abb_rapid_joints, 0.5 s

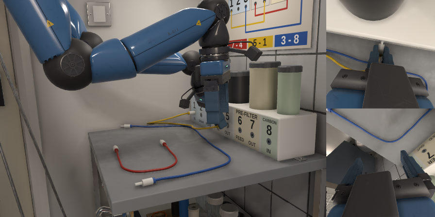R joints -2 15 99 0 -110 -136, 530 -200 142, 6 0 -100, 67 74 4, 94. L joints -23 30 57 -11 -62 26, 661 12 55, 44 0 -90, 0 -100 0, 13. Torso joints 747. Camera 199 -763 277, 32 93 -18, 94 -33 -4
T_ROB_R: MoveAbsJ [-1.9,15.3,98.5,0.0,-110.2,-135.6], vmax, fine, tool0;
T_ROB_R: g_MoveTo 94.0;
T_ROB_L: MoveAbsJ [-22.8,29.5,56.5,-11.1,-62.3,26.2], vmax, fine, tool0;
T_ROB_L: g_MoveTo 13.2;
Set_torso [746.8];

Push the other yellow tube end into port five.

T_ROB_R: MoveAbsJ [-2.0,15.6,97.8,0.0,-110.0,-135.6], vmax, fine, tool0;
T_ROB_L: MoveAbsJ [-22.1,33.1,50.1,-11.1,-59.2,26.1], vmax, fine, tool0;
T_ROB_L: g_MoveTo 0.0;
